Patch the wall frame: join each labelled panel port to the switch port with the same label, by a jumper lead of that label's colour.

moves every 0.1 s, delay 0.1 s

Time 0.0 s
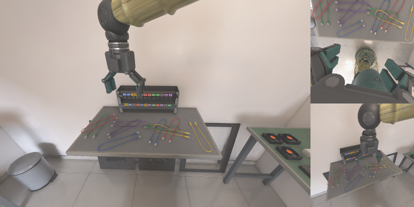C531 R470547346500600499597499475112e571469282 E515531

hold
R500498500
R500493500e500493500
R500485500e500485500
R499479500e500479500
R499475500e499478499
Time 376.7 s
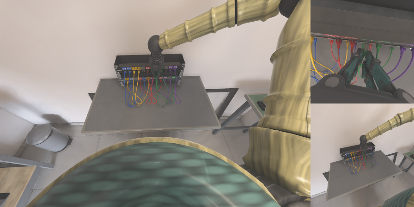C554 R500625403502598521599500488011e596513347 E497554

R500500503
R500499503
R500499503
R500500500
hold
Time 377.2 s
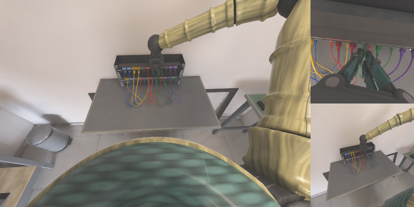C554 R500625404502598520599500488011e596513347 E497554

hold
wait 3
R499500500
R498501500
R497501499
R496502499500500501500
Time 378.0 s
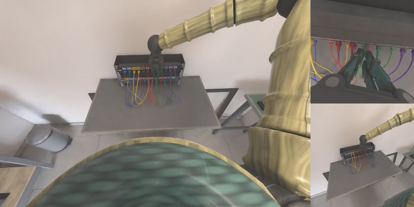C554 R499626404502598521599500487011e595513347 E497554

R496502500
hold
R499500501499499500500
R500499502496496500500
R501498503493493501500
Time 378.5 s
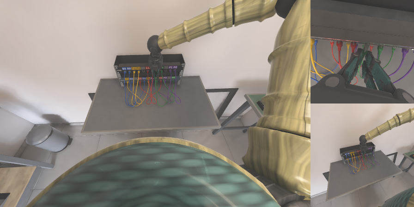C554 R499626404502598518599500489011e596514348 E497554

R503496504491490501500
R504496504490489501500
R502497502493493500500
hold
hold
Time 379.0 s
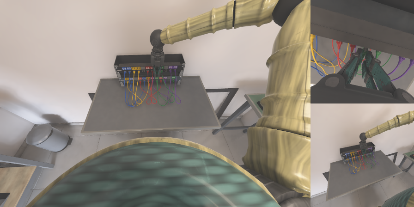C554 R500624405499600505600501502011e599519349 E497554

hold
R500498503497498500500
R501497505494497500500
R500498506496498500500
R500499507e499506503
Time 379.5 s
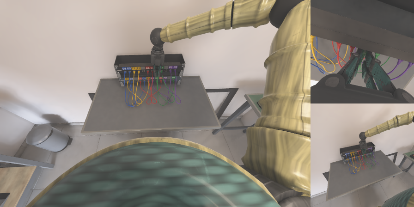C554 R500624406499600499600501505011e598521350 E497554

R500499507
R500500509
R499500510
R499500509
hold
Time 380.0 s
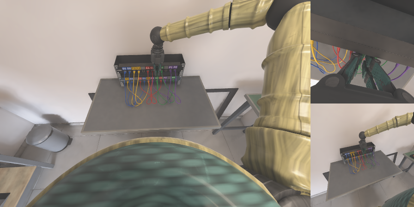C554 R500624408500600498600500505011e597522352 E497554

hold
R500500503
R500500499
R500500498
hold
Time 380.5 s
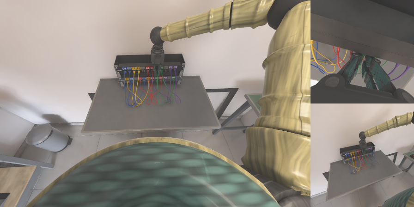C554 R500624408499600500600501505011e598521351 E497554

hold
R500499498500500500510
R500499498500500500508
hold
hold
